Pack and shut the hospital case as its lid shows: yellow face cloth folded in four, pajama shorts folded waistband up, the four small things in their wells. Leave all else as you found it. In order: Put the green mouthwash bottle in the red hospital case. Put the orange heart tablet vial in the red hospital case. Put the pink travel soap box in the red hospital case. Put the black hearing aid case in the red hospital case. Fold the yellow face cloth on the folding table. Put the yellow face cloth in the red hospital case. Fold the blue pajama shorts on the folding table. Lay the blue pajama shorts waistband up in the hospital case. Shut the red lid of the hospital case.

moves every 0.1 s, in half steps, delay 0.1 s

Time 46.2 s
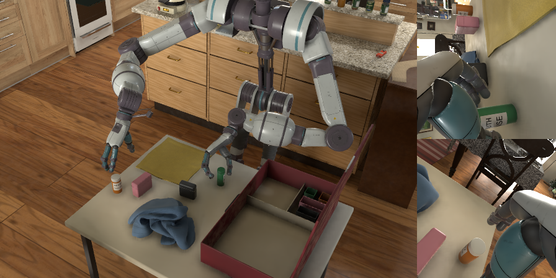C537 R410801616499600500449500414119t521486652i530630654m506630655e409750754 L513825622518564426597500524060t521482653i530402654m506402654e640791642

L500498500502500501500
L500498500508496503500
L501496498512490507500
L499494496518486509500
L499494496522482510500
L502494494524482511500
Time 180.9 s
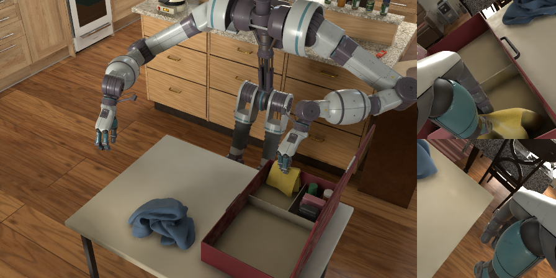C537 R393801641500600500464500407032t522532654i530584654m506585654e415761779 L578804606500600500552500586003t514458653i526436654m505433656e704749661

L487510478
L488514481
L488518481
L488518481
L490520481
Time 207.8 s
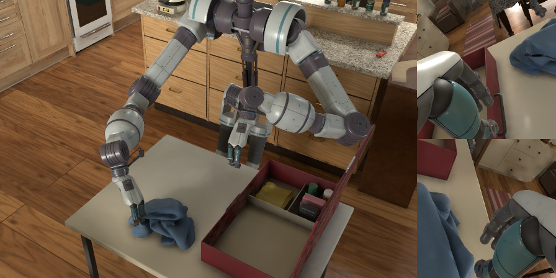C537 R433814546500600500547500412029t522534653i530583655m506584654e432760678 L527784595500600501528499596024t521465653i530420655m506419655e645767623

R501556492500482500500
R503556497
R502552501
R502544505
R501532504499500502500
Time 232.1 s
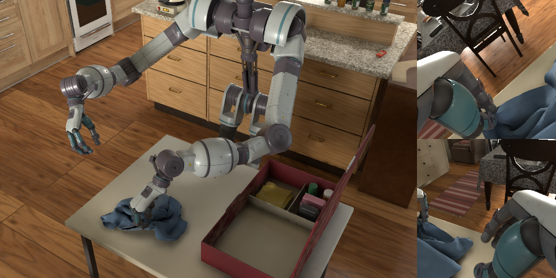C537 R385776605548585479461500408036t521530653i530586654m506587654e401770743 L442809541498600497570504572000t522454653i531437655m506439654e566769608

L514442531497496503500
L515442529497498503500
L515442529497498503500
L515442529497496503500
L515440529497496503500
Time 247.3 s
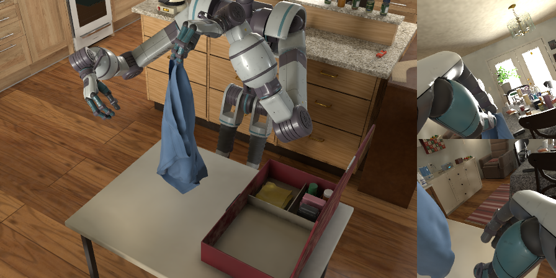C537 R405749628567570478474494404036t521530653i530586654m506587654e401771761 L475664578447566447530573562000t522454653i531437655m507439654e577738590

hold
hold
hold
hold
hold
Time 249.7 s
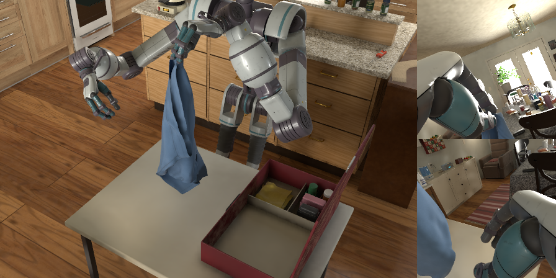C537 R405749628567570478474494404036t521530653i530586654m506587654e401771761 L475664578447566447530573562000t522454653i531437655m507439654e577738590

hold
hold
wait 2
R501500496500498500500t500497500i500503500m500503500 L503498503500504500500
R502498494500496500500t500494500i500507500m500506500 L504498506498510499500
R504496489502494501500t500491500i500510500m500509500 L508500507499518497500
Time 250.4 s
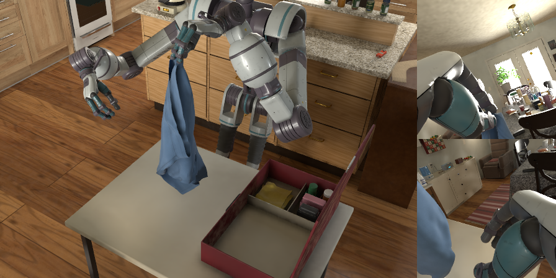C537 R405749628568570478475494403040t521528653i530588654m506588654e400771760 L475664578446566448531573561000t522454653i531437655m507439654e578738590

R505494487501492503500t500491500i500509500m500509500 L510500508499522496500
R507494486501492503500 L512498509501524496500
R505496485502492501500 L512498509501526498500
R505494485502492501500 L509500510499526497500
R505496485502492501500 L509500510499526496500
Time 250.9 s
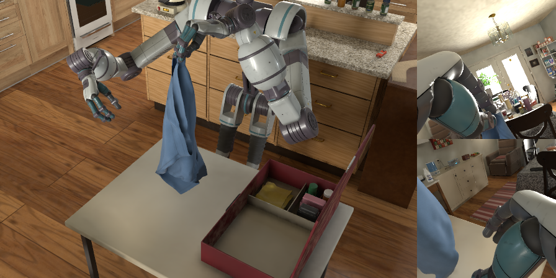C537 R406747625568571484482495402060t521518653i530598654m506599654e399769753 L477664581439568459545572553000t522454653i531437655m507439654e585741591

R505496487501492503500 L509498510499526496500
R505496487501492503500 L509500510501526496500
R505494485502492501500 L510500508501524496500
R505494485502492501500 L510498508501524498500
R505494485502492501500 L507498509499526497500
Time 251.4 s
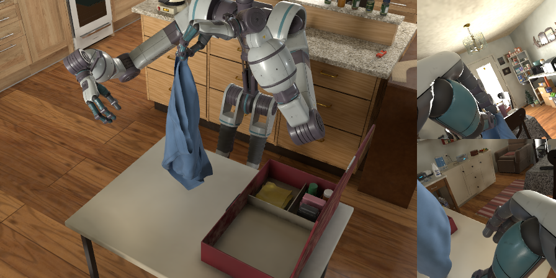C537 R408747621568572490489497401060t521518653i530598654m506599654e398767746 L479664584434570473558570542000t522454653i531437655m507439654e591741591

R505496487501492503500 L507500509499526496500
R505496487502492501500 L507500509499526496500
R505494487502492501500 L507498509501524496500
R505496485502492501500 L507498509501524496500
R507496486501492503500 L509498510499526496500
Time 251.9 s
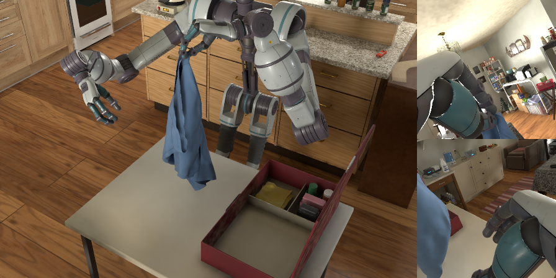C537 R409745618568573496496498400060t521518653i530598654m506599654e398764740 L481664587432573487568568527000t522454653i531437655m507439654e594741591

R507496486501492503500 L509500510499526496500
R507494486501492503500 L507500509501526496500
R507496486502492501500 L507498509501524496500
R507496486502492501500 L506500506499524496500
R509496486500492500500 L505500508499526496500
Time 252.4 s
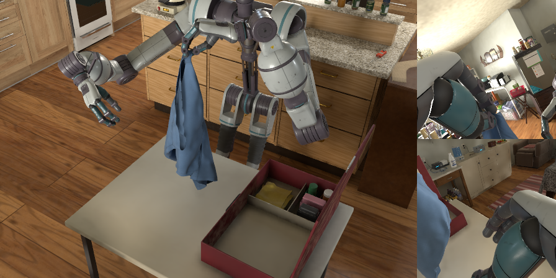C537 R411744614567574502503500400060t521518653i530598654m506599654e398762733 L483665590434575502575565511000t522454653i531437655m507439654e593741591

R509496486499490502500 L507498509499526497500
R509498486499492502500 L507498509497524497500
R509496486500492500500 L507498509497524497500
R510496489500492500500 L505500510497526497500
R509496488500492500500 L505500510497526497500
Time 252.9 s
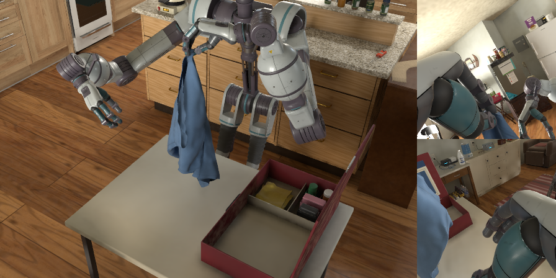C537 R413744611566574507511500401060t521518653i530598654m506599654e399761727 L485665593438577514577563493000t522454653i531437655m507439654e589740590

R509496486499492502500 L505500508497524497500
R509498486499492502500 L505498508496524499500
R511498487499492502500 L505498508496526499500
R511496487500492500500 L505498508495526496500
R513496488500492500500 L505498510495524496500
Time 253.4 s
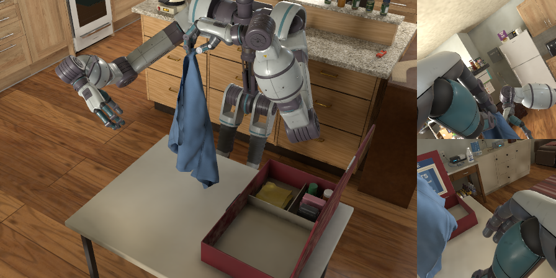C537 R416743608565575512518500402060t521518653i530598654m506599654e399759721 L487665595444579525574561474000t522454653i531437655m507439654e584737590

R511498487500492500500 L505500510497524497500
R511498487499492502500 L505500510497524497500
R513498488499492502500 L507498511497526497500
R513498488499492502500 L507498511495526496500
R513498488500492500500 L505500510497524497500
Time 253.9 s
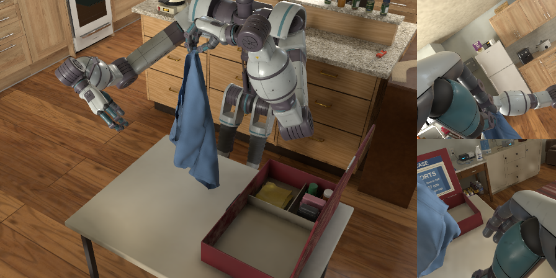C537 R419742605563576516525500403060t521518653i530598654m506599654e401757715 L488665598452581533568558456000t522454653i531437655m507440654e577735589

R511496487500492500500 L503498510497524497500
R511496487499492502500 L503498510497524497500
R513498488499492502500 L505500510495526496500
R513498488500492500500 L507500511495526496500
R513498488500492500500 L505498510494526498500e489476494
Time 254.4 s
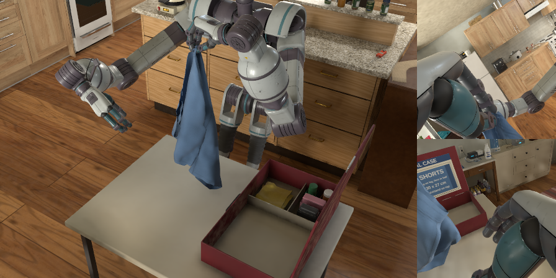C537 R422742602561576521533500405060t521518653i530598654m506599654e402755709 L490666601462584540558555440000t522454653i531437655m507440654e570731589

R511496487499492502500 L505498510496524499500e506468489
R513498488499492502500 L505500510497524497500e515464488
R513498488499492502500 L507498511497524497500e512464491
R510498491500494500500 L505498508497520497500e502472494
R506498494500496500500 L502498507496514499500
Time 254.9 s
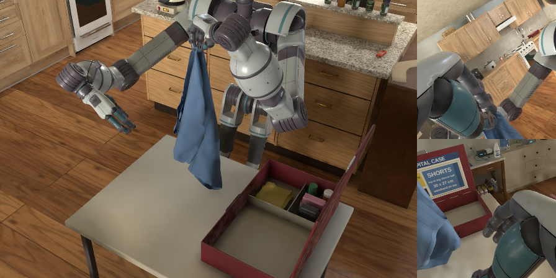C537 R425741598559577525539500408060t521518653i530598654m506599654e404753704 L492666604473586544545551427000t523454653i531437655m507440654e572723586

R503500497 L499502504498508499500
R501500498 L499498502
hold
hold
hold
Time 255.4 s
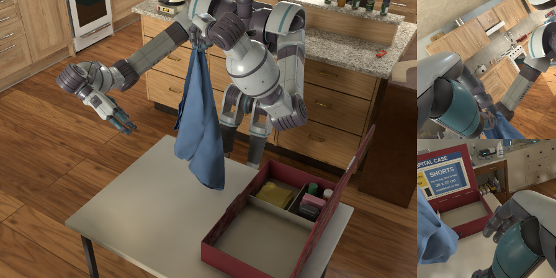C537 R425741598559577526540500408060t521518653i530598654m506599654e404753703 L492666605476586544541550424000t523454653i531437655m507440653e571723586

hold
hold
hold
hold
hold
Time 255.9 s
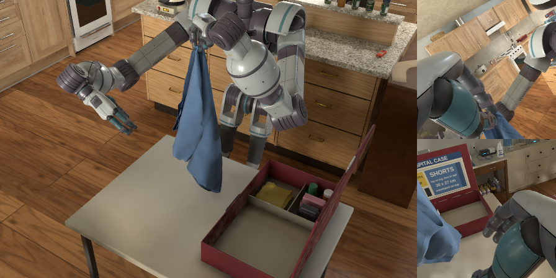C537 R425741598559577526540500408060t521518653i530598654m506599654e404753703 L492666605476586544541550424000t523454653i531437655m507440653e571723586

hold
hold
hold
hold
hold
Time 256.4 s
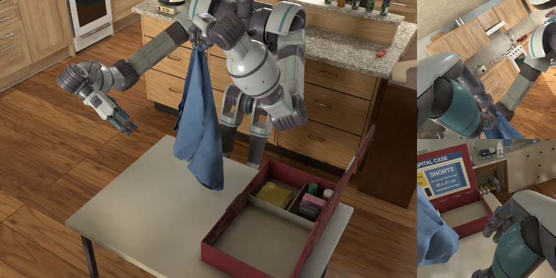C537 R425741598559577526540500408060t521518653i530598654m506599654e404753703 L492666605476586544541550424000t523454653i531437655m507440653e571723586

hold
hold
hold
hold
hold
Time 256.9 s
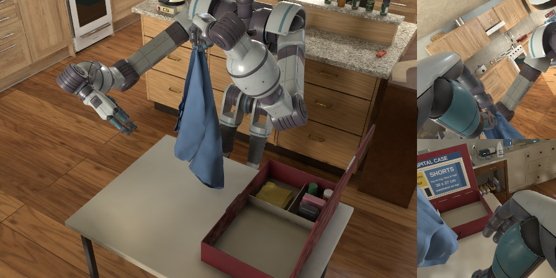C537 R425741598559577526540500408060t521518653i530598654m506599654e404753703 L492666605476586544541550424000t523454653i531437655m507440653e571723586

hold
hold
hold
hold
hold
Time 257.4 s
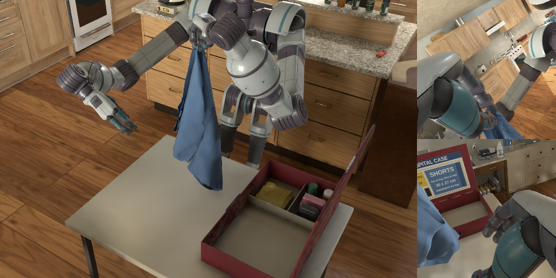C537 R425741598559577526540500408060t521518653i530598654m506599654e404753703 L492666605476586544541550424000t523454653i531437655m507440653e571723586

hold
hold
hold
hold
hold
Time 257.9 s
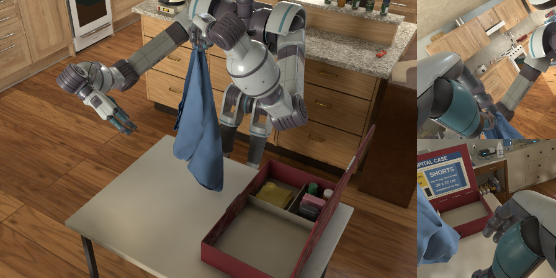C537 R425741598559577526540500408060t521518653i530598654m506599654e404753703 L492666605476586544541550424000t523454653i531437655m507440653e571723586

hold
hold
hold
hold
hold
hold
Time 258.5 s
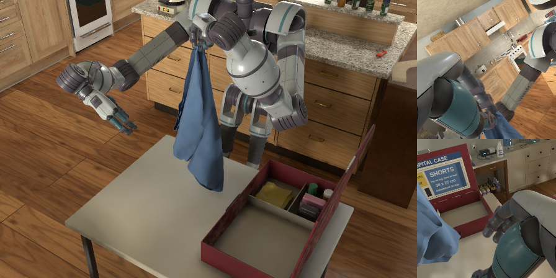C537 R425741598559577526540500408060t521518653i530598654m506599654e404753703 L492666605476586544541550424000t523454653i531437655m507440653e571723586

hold
hold
hold
hold
hold
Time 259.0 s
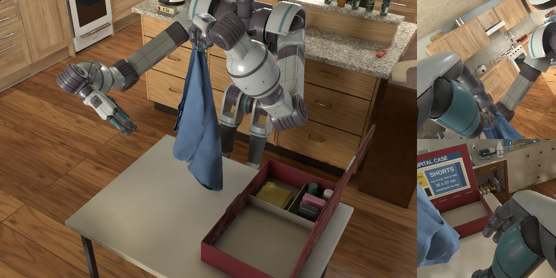C537 R425741598559577526540500408060t521518653i530598654m506599654e404753703 L492666605476586544541550424000t523454653i531437655m507440653e571723586

hold
hold
hold
hold
hold
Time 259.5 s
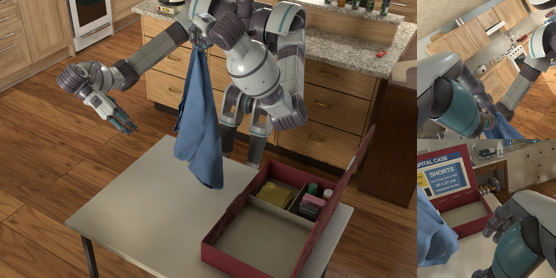C537 R425741598559577526540500408060t521518653i530598654m506599654e404753703 L492666605476586544541550424000t523454653i531437655m507440653e571723586

hold
hold
hold
hold
hold
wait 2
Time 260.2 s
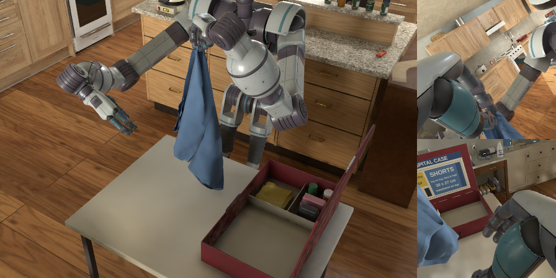C537 R425741598559577526540500408060t521518653i530598654m506599654e404753703 L492666605476586544541550424000t523454653i531437655m507440653e571723586

hold
hold
hold
hold
hold
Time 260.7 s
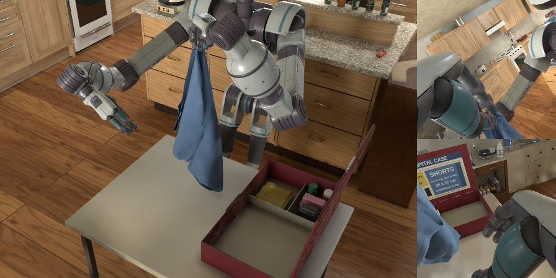C537 R425741598559577526540500408060t521518653i530598654m506599654e404753703 L492666605476586544541550424000t523454653i531437655m507440653e571723586

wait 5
R510496495501496498500t501504500i500498500m500498500
R522492491503492497500t500507500i500494500m500495500
R540488484505490493500t500506500i500491500m500492500
R549484482505488491500t500504500i500495500m500495500
R554482479506484489500t500503500i500495500m500496500
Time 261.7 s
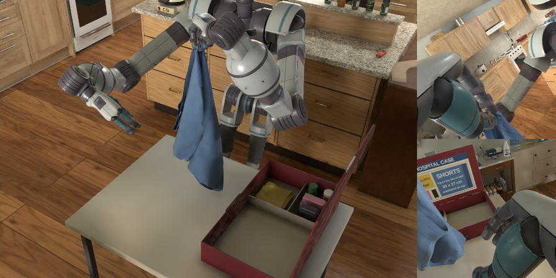C537 R432739595560573532546500411046t521524653i530590654m506592654e407752698 L492666605476586544541550424000t523454653i531437655m507440653e571723586

R554480479506484489500t500503500m500496500
R555482477506484489500t500503500e519478460
R554484479508486490500t500505499i500496499e510472467
R554484481508486490500t500501500i500499500e514476467
R556492486506484489500t500502500i500499500e526492465
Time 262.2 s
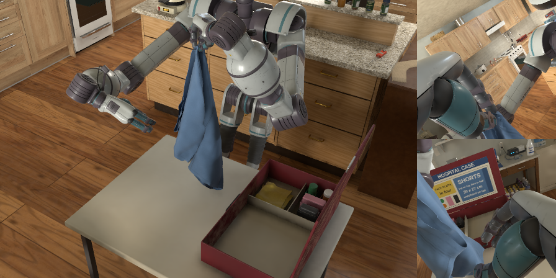C537 R446734591561565545558501419037t521529653i530586654m506588654e412746687 L492666605476586544541550424000t523454653i531437655m507440653e571722587

R558502493506486489500t501508499i500495500m500497500
R556510503505488491500t500499500i500501500m500499500
R553522513505490493500t500497500e509520503
R548526519504492495500e496516516
R536526519503494497500m500501500e495514515
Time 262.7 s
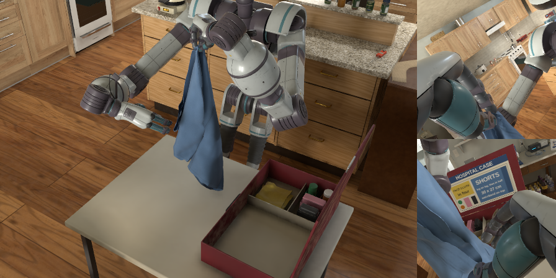C537 R460737592560559554567500426037t522529653i530587654m506586654e416750684 L492666604476586544541550424000t523454653i531437655m507440653e571723586

R525518513503496497500e500514511
R514510507
hold
hold
hold
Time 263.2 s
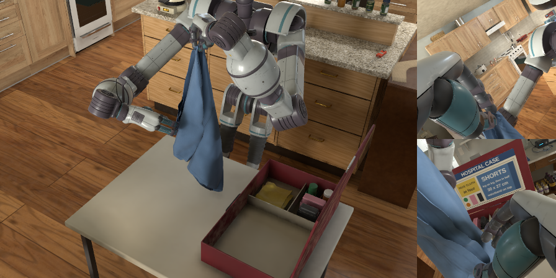C537 R464740594560557556568500427038t521529653i530587654m506587654e416752686 L492666605476586544541550424000t523454653i531437655m507440653e571723586

hold
hold
hold
hold
hold
R500500500
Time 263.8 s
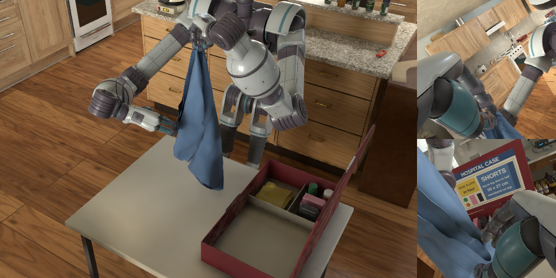C537 R464740594560557556568500427038t521529653i530587654m506587654e416752686 L492666605476586544541550424000t523454653i531437655m507440653e571723586

hold
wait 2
R504504501
R509506505
R514510509
R517512511
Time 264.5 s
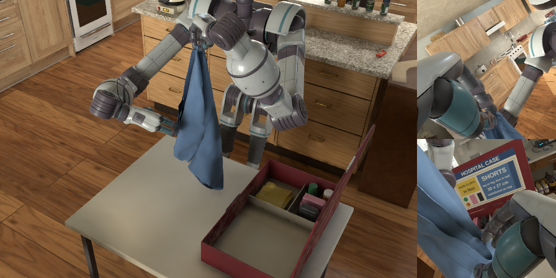C537 R465741595560557556568500427038t522529653i530587654m506587654e417753687 L492666605476586544541550424000t523454653i531437655m507440653e571723586

R517514511
R519514511
R519514511
R519512511
R516510508
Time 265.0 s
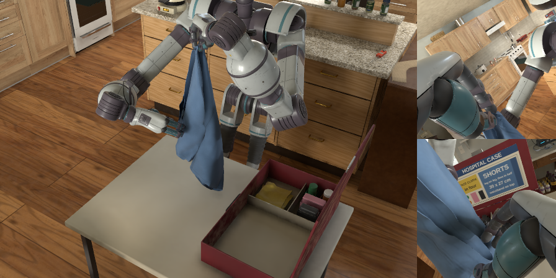C537 R470745598560557556568500427038t521529653i530587654m506587654e417757689 L492666605476586544541550424000t523454653i531437655m507440653e571723586

R511508506
hold
R502502501
R500500500
hold
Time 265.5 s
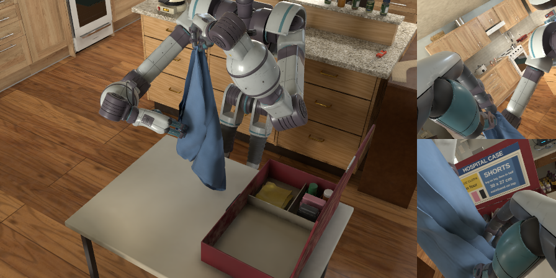C537 R472746598560557556568500427038t522529653i530587654m506587654e418758690 L492666605476586544541550424000t523454653i531437655m507440653e571723586

hold
hold
hold
hold
hold
hold
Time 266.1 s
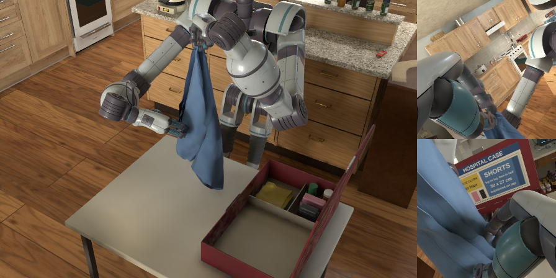C537 R472746599560557556568500427038t522529653i530587654m506587654e418758690 L492666605476586544541550424000t523454653i531437655m507440653e571723586

hold
hold
hold
hold
hold
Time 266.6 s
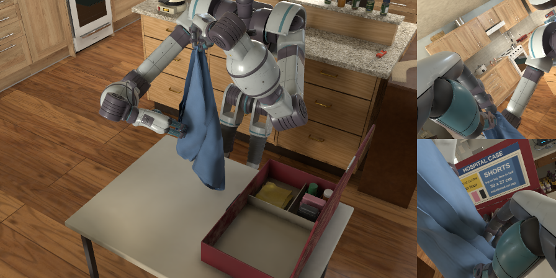C537 R472746599560557556568500427038t522529653i530587654m506587654e418758690 L492666605476586544541550424000t523454653i531437655m507440653e571723586

hold
hold
hold
hold
hold
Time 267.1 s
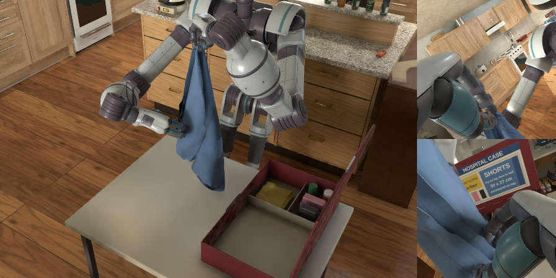C537 R472746599560557556568500427038t522529653i530587654m506587654e418758690 L492666605476586544541550424000t523454653i531437655m507440653e571723586

hold
hold
hold
hold
hold
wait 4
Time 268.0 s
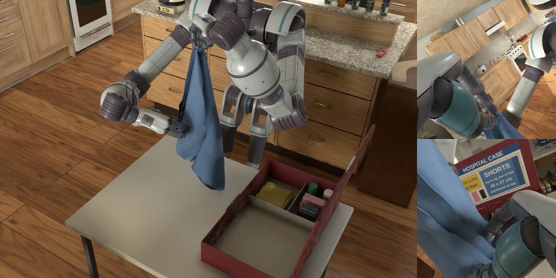C537 R472746599560557556568500427038t522529653i530587654m506587654e418758690 L492666605476586544541550424000t523454653i531437655m507440653e571723586

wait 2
R501500503t500502500i500498500m500498500
R502500505t500505500i500495500m500494500
R502502505t500508500i500492500m500491500
R502502505t500509500i500496500m500495500
R502502505498502499500t500502500i500496500m500495500
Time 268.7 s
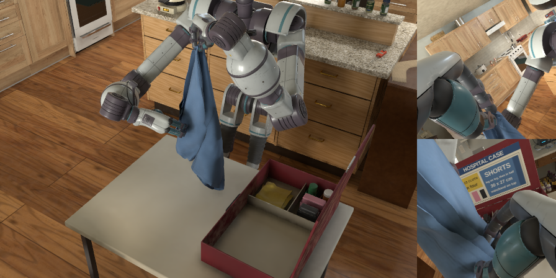C537 R472746599560557556568500427023t522536653i530580654m506579654e417759691 L492666605476586544541550424000t523454653i531437655m507440653e571723586

R502500507t500502500i500496500
Rt500502500i500498500m500499500
R501502504t501514496i500491497m500496498
R502504505t502524492i500485495m500492497
R502502505t502519494i500488496
